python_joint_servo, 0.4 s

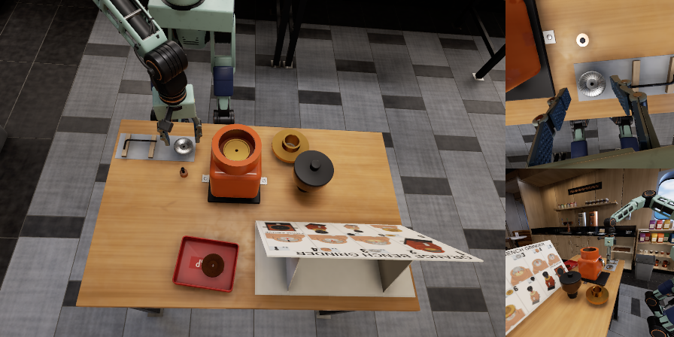R joints 42 57 66 106 -62 61 40, 514 36 81, 1 -1 -100, 17 -99 1, 72. Torso joints 315. Base. Camera 1004 183 850, -46 6 -89, -1 100 8
arm.servo_j([0.727, 0.998, 1.152, 1.846, -1.076, 1.072, 0.698])
arm.gripper.move(0.072)
torso.move(0.315)
base.move(0.000, 0.000, 0.000)

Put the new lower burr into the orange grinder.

arm.servo_j([0.738, 0.991, 1.137, 1.902, -1.086, 1.038, 0.725])
